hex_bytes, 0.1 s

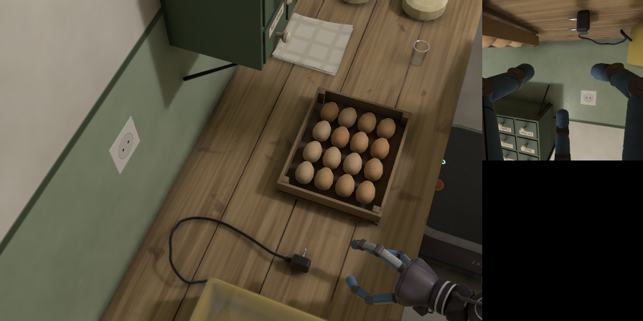R 190 1018 402, -75 33 57, -66 -47 -59, 74, tips 0 -45 146, 39 23 147, -39 23 147. Camera 1139, -4 85 53, 100 4 0

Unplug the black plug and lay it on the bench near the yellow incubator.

7FF7FF7F780080080078C800800800800800800800800800
